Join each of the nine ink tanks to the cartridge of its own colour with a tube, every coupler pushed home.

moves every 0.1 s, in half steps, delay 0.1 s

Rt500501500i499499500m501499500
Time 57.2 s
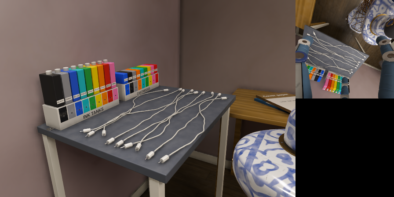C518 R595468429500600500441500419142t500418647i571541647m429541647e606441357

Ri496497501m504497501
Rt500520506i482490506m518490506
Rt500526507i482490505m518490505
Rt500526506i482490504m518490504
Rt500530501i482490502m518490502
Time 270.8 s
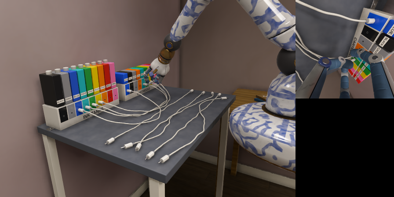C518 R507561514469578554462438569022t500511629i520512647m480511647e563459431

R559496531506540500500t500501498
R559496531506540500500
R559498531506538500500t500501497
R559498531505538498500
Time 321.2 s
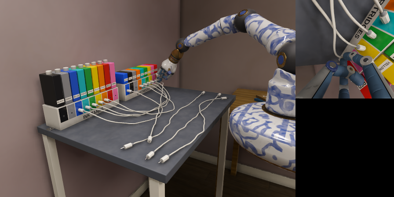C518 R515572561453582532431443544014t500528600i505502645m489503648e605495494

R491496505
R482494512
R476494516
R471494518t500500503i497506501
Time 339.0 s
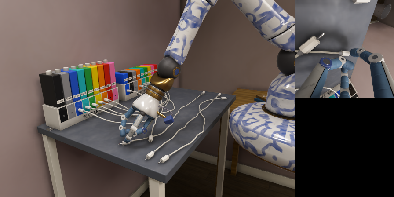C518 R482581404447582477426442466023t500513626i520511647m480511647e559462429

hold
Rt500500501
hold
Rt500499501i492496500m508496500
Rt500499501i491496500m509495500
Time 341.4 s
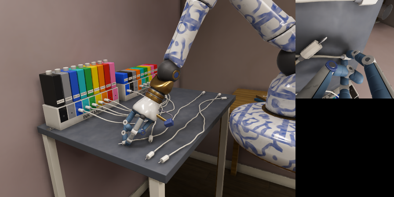C518 R482582404447582477426442466020t500528602i511506648m488506649e558463428

R499480502501504498500
R494456504501508498500
R484434508500520500500
R472430516500530500500
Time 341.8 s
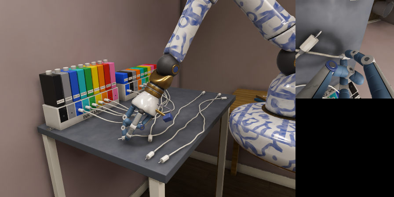C518 R481574405446582481423443472019t500528602i511503648m488503648e563459428

R458438524500534500500
R447450534500536500500
R438464539500536500500
R435474542502538501500
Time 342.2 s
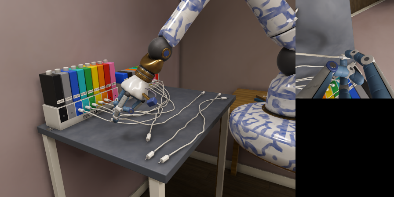C518 R470563412443582495418443493019t500529601i511502648m488504648e564456423

R432484544502538501500
R430488543501536503500
R430496545501536503500
R430500545502538501500e453544478
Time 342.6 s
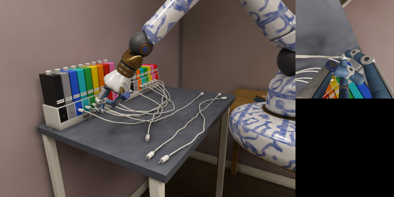C518 R457561420443582509419443512019t500529601i511502648m488504648e559460417

R430504545502538501500e449552483
R429512546502536501500
R431524541502536501500
R436534539501534503500
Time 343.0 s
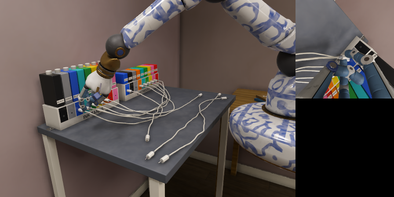C518 R441563431449582526426443536019t500529601i511502648m488504648e545475413

R450542533501524503500
R464542524502512501500
R481528514
hold
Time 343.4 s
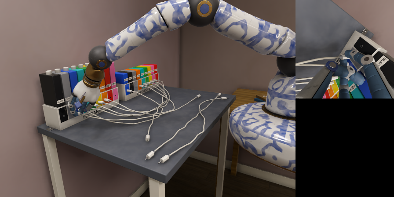C518 R433571436452582532431443545019t500529601i511502648m488504648e538488413

hold
R500500500499500502500
hold
hold
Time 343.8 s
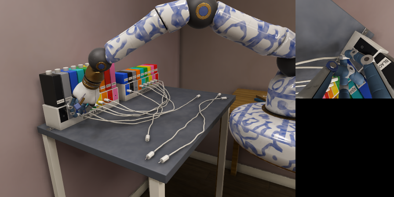C518 R433571437452582532432442545019t500528602i511502648m488504648e538488413

R503496499502506501500
R503496497502514501500
R499496497
R495498502500504500500
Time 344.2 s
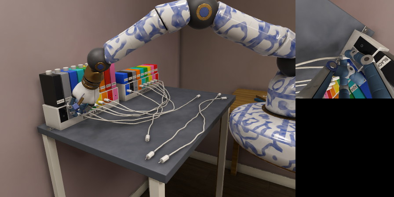C518 R433570436453581535435442548019t500529601i511502648m488504648e537488411

R491500507
R491500507
R489498506
R491500507
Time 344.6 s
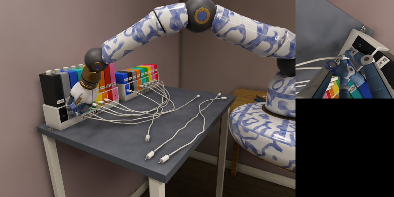C518 R431570437454581535435442549019t500529601i511502648m488504648e536491412

R494500504
hold
hold
hold
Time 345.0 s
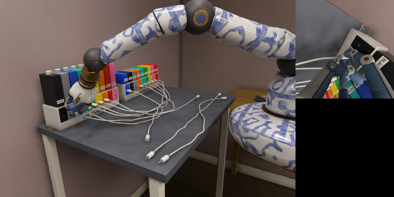C518 R430570438454581535435442549018t500529601i510501647m487502648e536492412

R495500502
R491500505
R491500507
R491500507
hold
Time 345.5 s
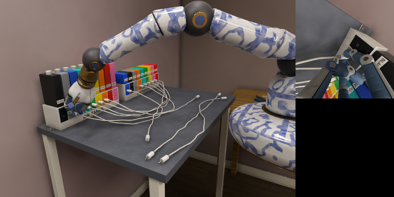C518 R429570439454581535435442549018t500529601i510499647m487501648e535494413

hold
hold
hold
Rt500499498i507504500m493504500
hold
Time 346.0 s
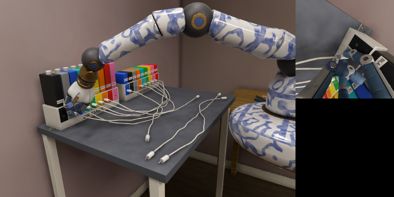C518 R429570439454581535435442549018t500528601i510499647m487501648e535494413

Ri507504499m493504499
Rt500500501i507506500m493506500
Ri506507501m497506500
Ri503507501m500505500
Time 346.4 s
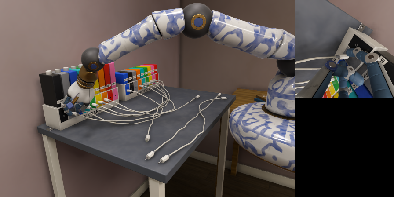C518 R428570439454581535435442549028t500528600i517504646m480505647e535495414

Rt500501502
Rm501502500
Ri500502500
Ri499503500
Ri499504500
Ri500505501
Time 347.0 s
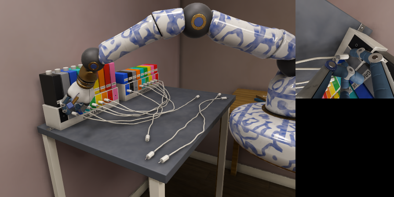C518 R428570439453581535435442548033t500529602i519511646m480511647e535494413

R503500499i500505501
R520506489500494500500i501505501
R536510480498486499500i502504501
R530506484i501499500
Ri500497500
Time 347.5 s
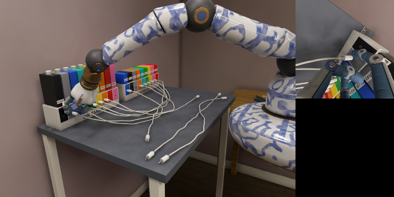C518 R433572436451581532432442545035t500529602i520515647m480511647e538487412

hold
R500500500i499498500
Ri493494500m508496500
Ri492494500m509495500
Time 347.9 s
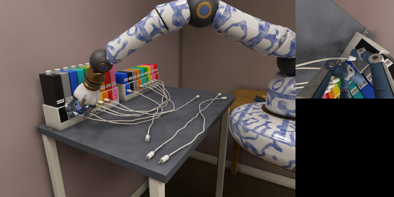C518 R433572436452582532432442545034t500529603i520512647m480511647e538487412

Ri491494499m509495499
Ri489494497m511494497
Ri491495497
Ri493496497m509495496
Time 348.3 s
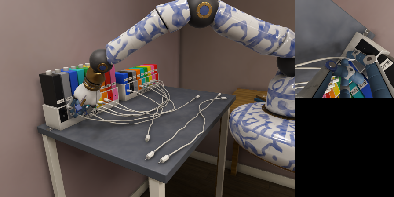C518 R433572436452582532432442545017t500529602i509505646m491505646e538488412

Ri490495495m513493494
Ri486494493m514493493
Ri485494492m515494491
Ri483495490m517494490
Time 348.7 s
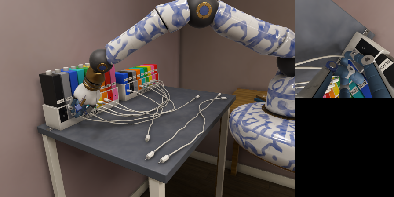C518 R433572436452582532432442545014t500529602i508503646m493503646e538488412

Ri482496490m517496490
Ri481498490m518497490
hold
R500500500
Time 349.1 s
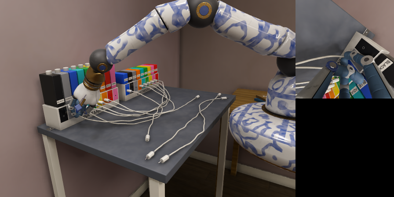C518 R433572436452582532432442545014t500529603i508503646m493503646e538488412

R489498506
R479494513
R473494517t500499498i495501497m505501497
R471494518t500499499i493506497m509507497
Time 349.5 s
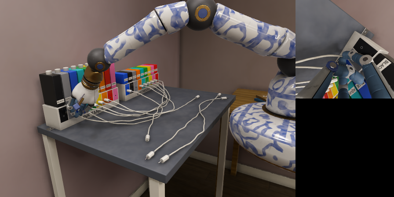C518 R431571437452582531431443545015t500529602i507495644m492495644e536491414

R469494522i492511498m509510497
R469496522i495512501m508510499
R473500519t500500501i497513503m507511501
R479502515i499514506m507511504
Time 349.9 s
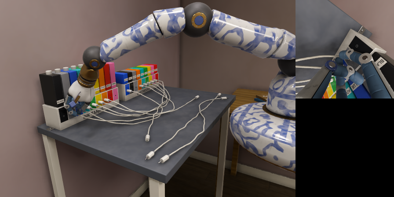C518 R428570439453583531431444545021t500528602i506489639m490489640e535495416

R481506514
R485508511
R497508503
R511510494
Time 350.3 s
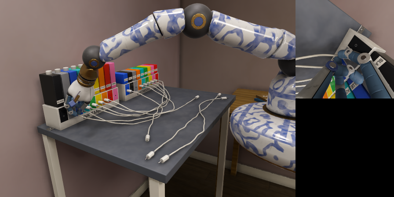C518 R428570439453582531431443545022t500528602i507488640m491487641e535495416

R522510488
R528510484t500500499i495512502m506512500
R520508489i492511498m508510496
Ri487506494m510509495
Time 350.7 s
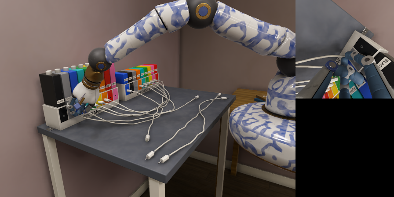C518 R433571436452582531432442545017t500528601i508509647m493507647e538487413

Rt500500501i485498492m512503494
Ri484492490m516496491
Rt500497509i499504497m501504497
Rt500488521i505509499m495508499
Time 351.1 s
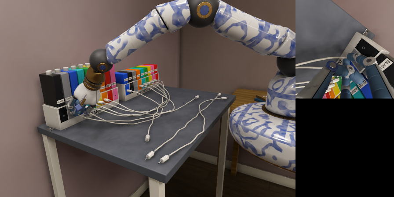C518 R433572436452582532432442545019t500527604i508511646m492509646e538487412

Rt500487520i505509499
Rt500488515i507507500m492505500
Ri511505501m492501501
Rt500497504i508497501m494498501
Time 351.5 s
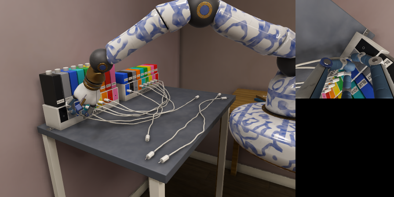C518 R433572436452582532432442545023t500514625i513519645m486516645e538487412

Rt500499503i505494502m496496502
Rt500499502i501494501
Rt500499502i500496500
Ri500497500m500499500
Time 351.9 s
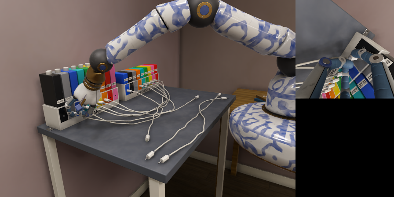C518 R434572436452582532432442545023t500511629i519513647m481513647e538487412

Rt500501498m500499500
Rt500501497
hold
R503496497500498500500t500500498
R516484492502490501500
R530470484502480501500
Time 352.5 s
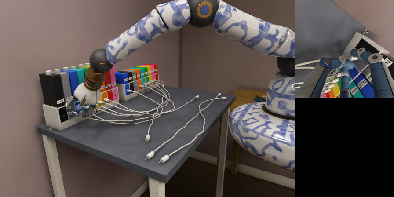C518 R434571435451582531431442544022t500512626i520511647m480512647e539485412

R537468483501470503500
R536474487501466503500
R536482487501464503500t500500501
R536484487499462502500
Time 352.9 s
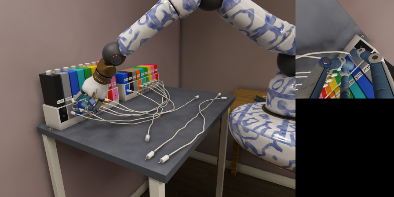C518 R441565432444580521425440527022t500512626i520511647m480512647e547472416

R537486489499462502500t500500501
R537490489499462502500t500500501
R538492487499462502500t500500502
R537492489498462504500t500499502
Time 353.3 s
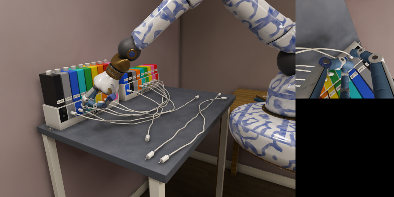C518 R448563429439579507421439508022t500512627i520511647m480512647e553467425

R537492489498462504500t500499502
R537494489498462504500t500499500
R537496489499462502500t500501498
R537496489497462501500t500501497
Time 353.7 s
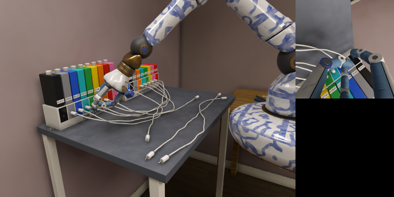C518 R457561426438577488425437483022t500511629i520511647m480512647e562466446

R537496489497460503500
R536496491497460503500
R537498489497462503500t500500499
R535498488495462502500
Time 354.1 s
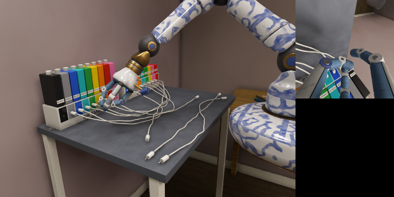C518 R465561423442576470434435463022t500512626i520511647m480512647e569473465

R537498489495462502500
R536500491497462503500
R536500491497462503500t500500501
R534500490496462500500
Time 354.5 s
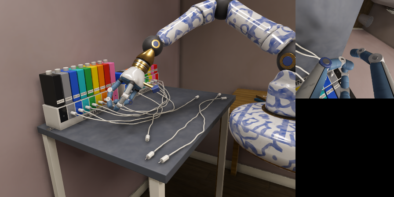C518 R473560420451574454447433447022t500512626i520511647m480512647e575486479

R535502488496460500500t500500501
R536502487496462500500t500500501
R535502488495462502500t500499502
R535504488497462501500
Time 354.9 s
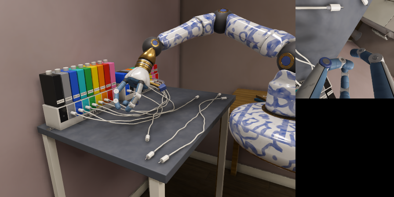C518 R482561417465573441464431437022t500512627i520511647m480512647e576498486

R535506488497462501500t500499502
R536508487496462500500t500500501e490548509
R536510487496462500500t500501498e487548505
R533514488496462498500t500501497
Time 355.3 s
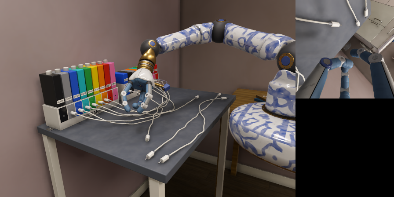C518 R490562414483571431484429431022t500511629i520511647m480512647e575508488

R531524487498466499500
R526532489498472499500
R518522494498482499500t500500499
hold
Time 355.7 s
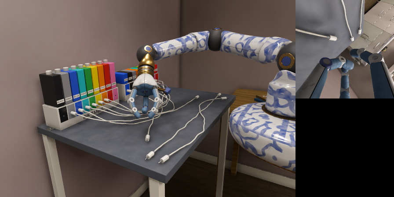C518 R496567412499569428500428431022t500512626i520511647m480512647e571514487

hold
R500500500
R500504500t500500501
R501524498500504500500
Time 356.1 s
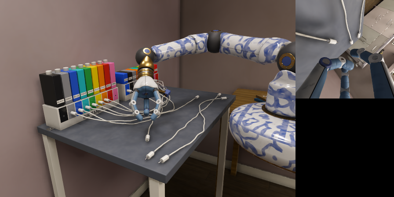C518 R497568412501569428501428431022t500512626i520511647m480512647e571514487

R503546499500510500500t500500501
R503558499500510500500t500500501
R502562501502508501500t500499502
R501554498
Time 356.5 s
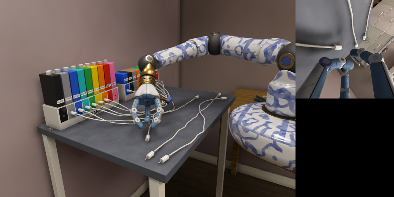C518 R497578411497569428497428431022t500512627i520511647m480512647e572519488

R502538501500502500500t500499502e503528503
R500520500t500500501e502520505
Rt500501497e503504499
Rt500494501
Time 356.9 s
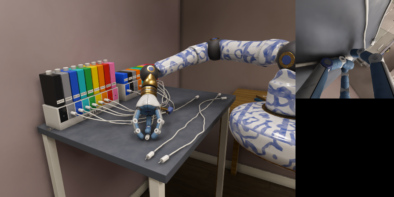C518 R497584412495569428496428431023t500513628i520511647m480512647e572523489

R501502498t500490504
Rt500490504
Rt500490504
Rt500491503
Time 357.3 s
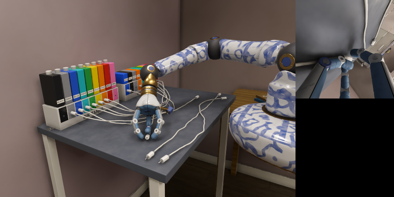C518 R497584411495570429496429430021t500510625i520511647m480512647e572522488

Rt500496501i492495500m508495500
Rt500501498
R500508504t500504496i491495499m509494499
Rt500502500i489494497m511494497
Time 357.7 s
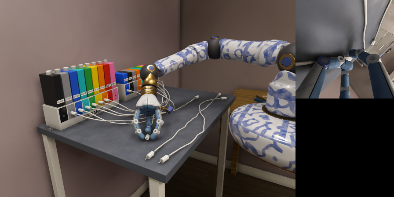C518 R497584411496570429496429430013t500512622i514508647m486508647e572521488

Rt500500504i489494496m512494496
Rt500498505i488493495m512493495
Rt500498505
Rt500498504
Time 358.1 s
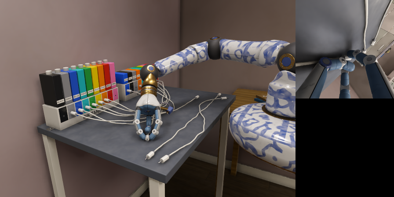C518 R497584411495570428496428430012t500514624i513507648m488507648e572522488

Rt500498504
hold
hold
Rt500499498
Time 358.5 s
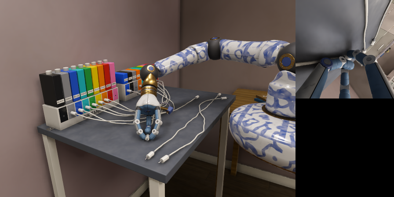C518 R497584412495569428496428431012t500513627i512507648m488507648e572522489

Rt500494501
Rt500504494
Rt500511488
hold
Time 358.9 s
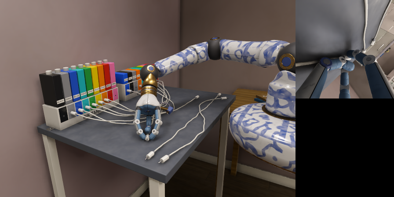C518 R497584411495569428496428431014t500518620i512507648m488507648e572522489

hold
hold
hold
hold
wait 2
